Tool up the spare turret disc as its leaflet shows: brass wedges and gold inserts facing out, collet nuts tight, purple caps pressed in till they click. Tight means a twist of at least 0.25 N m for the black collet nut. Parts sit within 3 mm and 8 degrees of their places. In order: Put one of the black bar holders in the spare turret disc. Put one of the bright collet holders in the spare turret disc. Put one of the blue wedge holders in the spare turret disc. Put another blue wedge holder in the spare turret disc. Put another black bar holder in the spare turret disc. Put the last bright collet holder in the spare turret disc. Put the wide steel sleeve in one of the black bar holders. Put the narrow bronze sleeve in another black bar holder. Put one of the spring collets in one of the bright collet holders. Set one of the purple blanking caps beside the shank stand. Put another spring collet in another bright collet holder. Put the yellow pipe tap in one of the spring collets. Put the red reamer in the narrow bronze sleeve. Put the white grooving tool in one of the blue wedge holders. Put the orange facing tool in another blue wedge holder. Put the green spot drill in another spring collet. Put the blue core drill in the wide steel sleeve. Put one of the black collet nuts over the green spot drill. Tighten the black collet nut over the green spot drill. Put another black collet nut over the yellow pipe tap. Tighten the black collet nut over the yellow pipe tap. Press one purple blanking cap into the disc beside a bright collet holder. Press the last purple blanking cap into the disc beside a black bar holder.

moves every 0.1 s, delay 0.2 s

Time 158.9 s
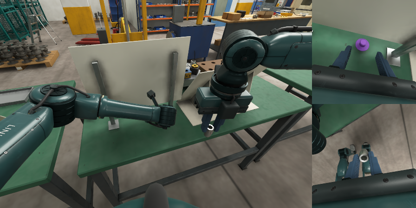C540 R538574317500600500600500506023e608515292 L493613373475564573595500532060e439552315 E500540

L493516516
L494515516
L496512513
L497508509
L499503505
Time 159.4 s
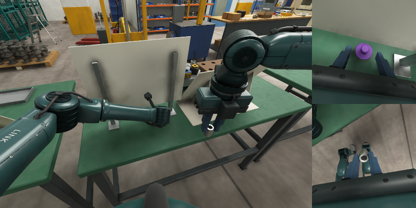C540 R538574317500600500600500506023e608515292 L490621381475564573595500532060e440556314 E500540

hold
hold
L500500500499500500460
L500500500499500500460
L500500500500500500460
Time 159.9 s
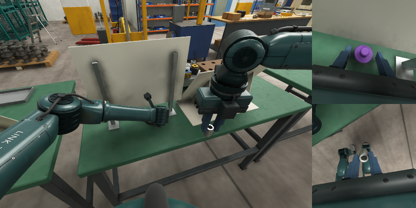C540 R538574317500600500600500506023e608515292 L489622383475564572595500532060e440557314 E500540

L500500499500500500460
L500500500500500500460
L500500500500500500490
L500500500500500500490
L500500500500500500490
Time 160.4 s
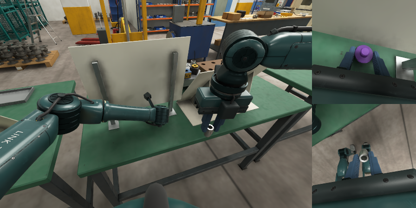C540 R538574317500600500600500506023e608515292 L489622383475564572595500532042e440557314 E500540

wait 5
L501495495
L503491489e497492501
L506491480e497492501
L509494472e500495501
L511496468
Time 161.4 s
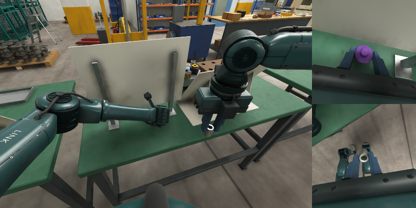C540 R538575317500600500600500506023e608515292 L490620380476564573595500532042e439555315 E500540

L509493469500501500500
L496480474500505500500
L480465480500511500500
L470454484500515500500
L467450485500516500500e440461488
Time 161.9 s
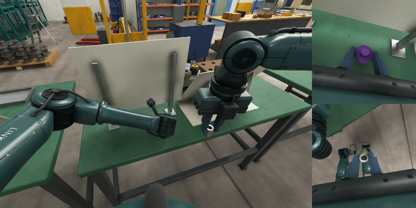C540 R538575317500600500600500506023e608515292 L492613364480564574596500527042e431549315 E500540

L466449486500516501500e439459480
L466449485499517501500e438463471
L466448485499517500500e438468462
L466448485500517500500e440472454
L468451486500516500500e447478450
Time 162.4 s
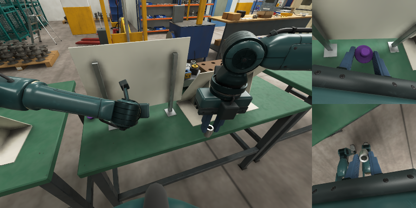C540 R538575317500600500600500506023e608515292 L475587356502565576600500497042e399530302 E500540

L472457487500515500500e457486451
L479468491500511500500
L487480495500506500500
L494491498500503500500
hold
